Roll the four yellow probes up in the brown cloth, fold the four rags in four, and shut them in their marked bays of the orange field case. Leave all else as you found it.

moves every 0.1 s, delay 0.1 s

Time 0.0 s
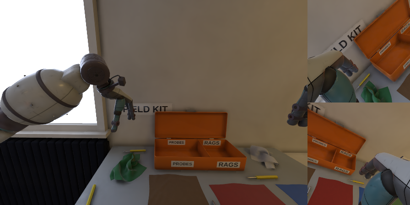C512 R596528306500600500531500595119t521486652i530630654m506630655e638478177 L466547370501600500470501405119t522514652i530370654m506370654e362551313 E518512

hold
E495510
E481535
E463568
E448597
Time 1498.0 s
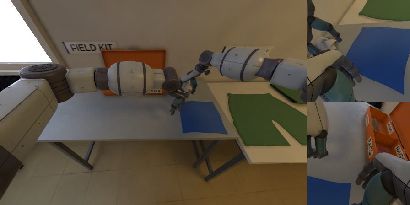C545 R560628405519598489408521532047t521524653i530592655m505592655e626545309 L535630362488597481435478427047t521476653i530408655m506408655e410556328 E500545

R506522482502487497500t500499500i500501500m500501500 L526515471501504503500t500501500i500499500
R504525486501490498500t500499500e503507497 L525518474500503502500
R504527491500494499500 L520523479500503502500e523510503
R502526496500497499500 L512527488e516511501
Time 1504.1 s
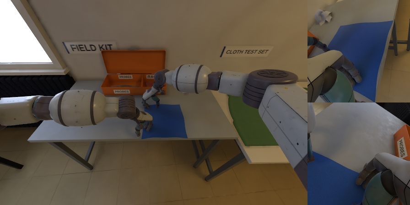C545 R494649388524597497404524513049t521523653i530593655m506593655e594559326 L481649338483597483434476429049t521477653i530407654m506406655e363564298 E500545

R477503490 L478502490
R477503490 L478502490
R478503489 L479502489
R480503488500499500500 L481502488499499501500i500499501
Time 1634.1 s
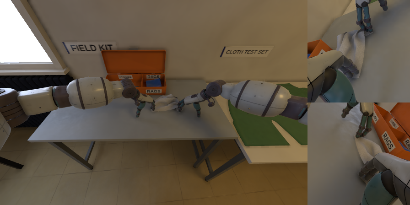C545 R561649375510599494414512549110t521492653i530623654m506623655e648563283 L485649378490599493422488439109t522507653i530377655m505377655e374566308 E500545

R499503497498499499500 L497503496
R498503495498498499500 L495504494m501502500
R497503494498497499500 L493503492499499501500m501501500
R496503492498496499500m501500500 L491503490499498501500
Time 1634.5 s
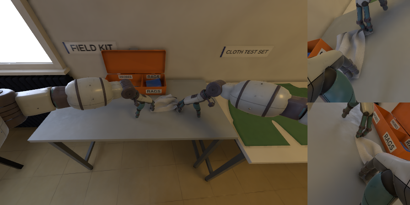C545 R560649374510599494413512548111t521492653i530623654m505624655e648563283 L483649376491599493422488438109t522507653i530377655m506377654e373566307 E500545

R496503490498496499500 L490503488498498501500
R496503490499496499500 L489503488498498501500
R495503490499496499500 L489503488
R495503490499496499500m500499500 L489503488498498501500
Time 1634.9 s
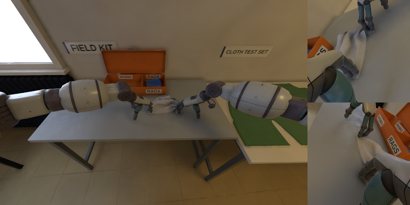C545 R559649370511599495411512543111t521492653i530623654m506624654e649564282 L480650372491599492424488436109t522507653i530377655m506377654e369566304 E500545

R496503490498497499500 L489503487498498501500m500502501
R496503490498497499500 L490503487498498501500
R495503490498497500500 L489503487
R495503490499497500500m501500501 L490503487498498501500
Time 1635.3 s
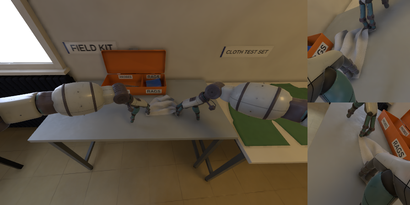C545 R557649367511599495409512539110t521492653i530623654m505623654e649564281 L476649367491599492426488434109t522507653i530377655m506377654e365566300 E500545

R496503491499497499500 L490503487
R496503490499497499500 L490503487498498501500
R495503490 L490503487
R495503490498498499500 L490503486499498501500
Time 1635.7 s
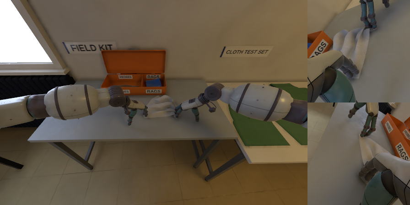C545 R555649363511599495407512536110t521492653i530623654m506623654e650564280 L472649362491599491427488433109t522507653i530377655m506377654e361566295 E500545

R495503490498498499500 L491503486
R495503490499497499500 L491503486498498501500
R495503490 L491503486
R495503490499498499500 L491503485498499501500
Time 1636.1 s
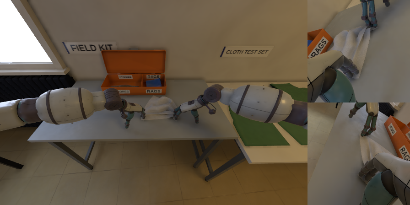C545 R553649359511599496406512533110t521492653i530623654m506623655e650564279 L468649357491599491429488431109t522507653i530377655m506377654e356566291 E500545

R495503490 L491503485499499501500
R495503490498498499500 L491503485499498501500
R495503491 L492503486
R495503492 L492503488498499501500
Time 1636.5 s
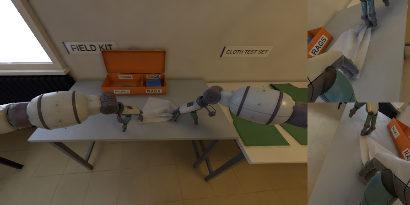C545 R550649355511599495406512531110t521492653i530623654m506623655e650564279 L465649351491599491430488430109t522507653i530377655m506377655e352565285 E500545

R496503492499499499500 L494503490498499501500
R497503494 L495503492
R499503496499499499500m501501500 L496503494
L497503496m499503501
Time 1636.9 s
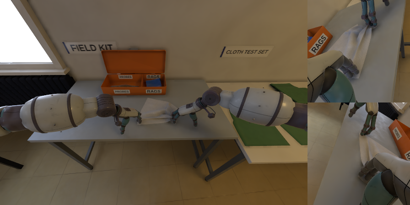C545 R549649353511599496405512530110t521492653i530623654m506623655e651565278 L463649348491599491430488429109t522507653i530377655m506377655e350565283 E500545

R500503499
hold
Rm500499500
R500500500500500500500
Rm500499501 Lm500504500
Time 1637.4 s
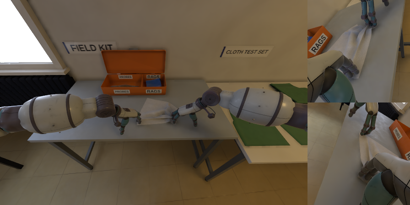C545 R549649353511599496405512530111t521492653i530623654m506624654e651565278 L463649347491599491430488429109t522507653i530377655m505376655e350565282 E500545

R501500500499500499500
R501497500
R502494500t500502500i500498500
R502490500500500499500t500503501m499500500
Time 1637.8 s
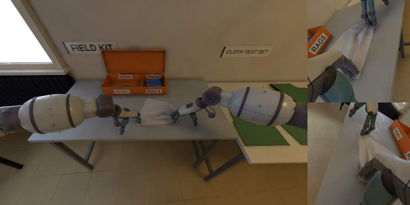C545 R549648353512599495405513530110t521493653i530623654m506623655e651564278 L463649347491599491430487429108t522507653i530377655m506378654e350565282 E500545

R503489501500501499500t500509501i500494501m499498499 Lm500501501
R503489502500502499500t500502500i500498500
R505489503499503499500t500502499i500496500m500496500
R505489503499504499500t500501499i500497499m500495500 Lm501501500
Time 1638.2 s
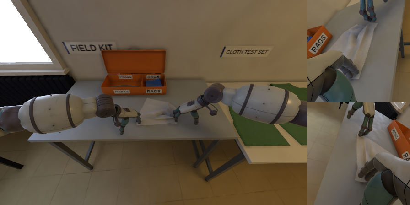C545 R551643353513599495406514532101t522498654i530618655m505621654e652562277 L463649347491599491430487429108t522507653i530377655m505378655e350565282 E500545

R505489504500504499500t500504500i500496500m500493500
R504489503500504499500t500505500i500495500
R505489504500504499500t500506500i500493500m500494500 Lm500500501
R505490504499505499500t500508500i500495500m500493500
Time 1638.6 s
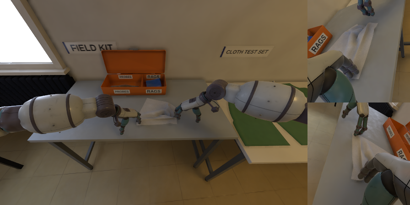C545 R552639354514599494408515537090t522503653i529612655m506614654e653561277 L463649347491599491431487429108t522507653i530377655m506378654e350565282 E500545

R506490504499505499500t500509500i500495500
R506490504500505499500t500511500i500493500m500493500
R506490504500505498500t500510500i500491500m500492500 Lm500499500
R505492504499505498500t500509500i500490500m500490500
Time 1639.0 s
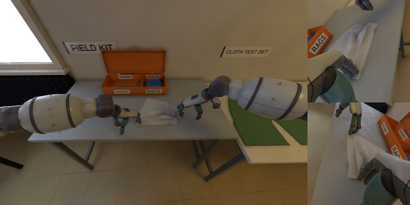C545 R555635356515599492411516543070t522514653i529604655m506605654e653559276 L463649347491599491431487429108t522507653i530377655m506378655e350565282 E500545

R504493504499504499500t500502500i500495500m500489500e501493501
R503495503t500502500i500495500m500495500
R502496502500502500500t500502500i500496500m500496500
Rt500503500 Lm500499500
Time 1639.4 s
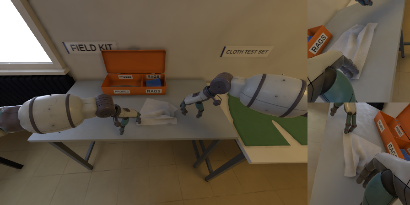C545 R557631357516598491414518547055t522520653i529596655m506595654e654556276 L463649347491599491431487429109t522507653i530377655m506378654e350565282 E500545

Rt500503500i500498500
Rt500510498i500493499m500496499
Rt500501500i500499500m500499500 Lm500499500
Ri501502500m500501500 Lm500498501
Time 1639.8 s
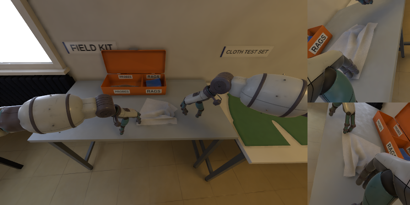C545 R557631357515598491414518548043t522527653i529590654m506591654e654556276 L463649347491599491431487429109t522507653i530377655m506378654e350565282 E500545

R498501499500502499500
R495502499500504499500
R491503498499508500500t500499500
R488504497499511500500 L500503500
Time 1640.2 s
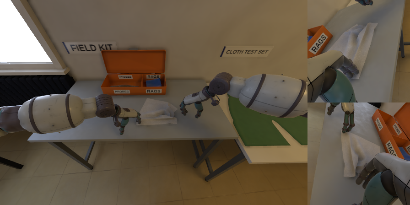C545 R555632357516598490416519552049t522523653i530593654m506593654e654556276 L463649347491599491431487429109t522507653i530377655m506377655e350565282 E500545

R484505495499514499500
R481506494500516499500 Lm500498500
R480507494500517499500
R480507494499517499500
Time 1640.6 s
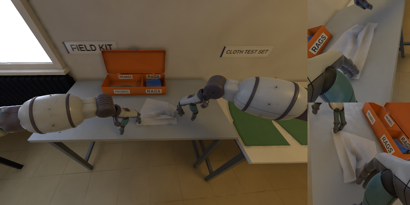C545 R549634355514598486429520568050t521523653i530593654m506593654e652558278 L463649347491599491431487429109t522507653i530377655m506378655e350565282 E500545

R481506494499517499500 Lm500497500
R481507494499517499500e490505512
R481508494499518499500
R482508495499518499500
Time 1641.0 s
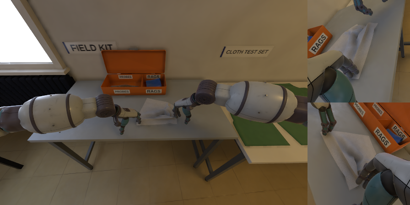C545 R541637352511598481448522583050t521523653i530593654m506593654e648562283 L463650347491599491431487429109t522507653i530377655m506377655e350565282 E500545

R486511496499517499500
R490511498500517499500
R492513498499517499500
R492514499499516499500
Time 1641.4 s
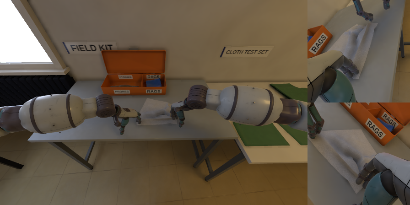C545 R535641350507597478471523593050t521523653i530593654m506593654e644566287 L463650347491599491431487429109t522507653i530377655m506377654e350565282 E500545

R494515500499512499500e492508508
R497515500500507500500
R499511500
R500508500
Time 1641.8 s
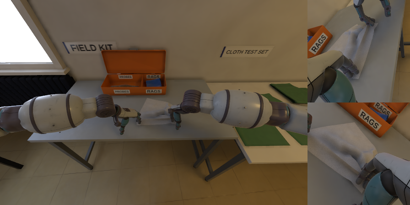C545 R533646350504597476486524596050t521523653i530593654m506593654e641569290 L463649347491599491431487429109t522507653i530377655m506377654e350565282 E500545

R500504501
hold
Lm500499500
hold
hold
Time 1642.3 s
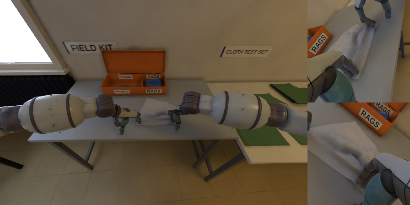C545 R533648350504597476485524596050t521523653i530593654m506593654e640571290 L463650347491599491431487429109t522507653i530377655m506377654e350565282 E500545

R500501500
R500502500
R500503500
R500503500
R500503500
R500503500 Lm500499501
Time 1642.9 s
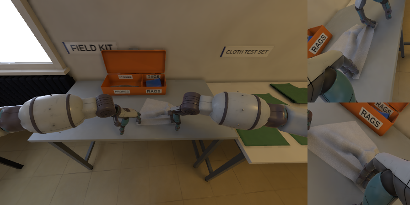C545 R533649350504597476485524596050t521523653i530593654m506593654e640571290 L463650347491599491431487429109t522507653i530377655m506377654e350565282 E500545

Ri499500500
R500503499
Ri500500501
hold
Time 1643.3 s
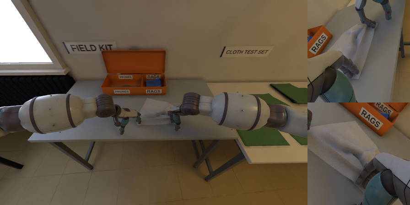C545 R533649350503597477485524596049t521523653i529593654m506593654e640571290 L463649347491599491431487429109t522507653i530377655m506377655e350565282 E500545

R501503500i500501501
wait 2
R500503498i500502500 L500503498
R500503496499500499500 L499503496
R500502493 L499503493m501500500
R499502491i501502500 L498503490m501501500
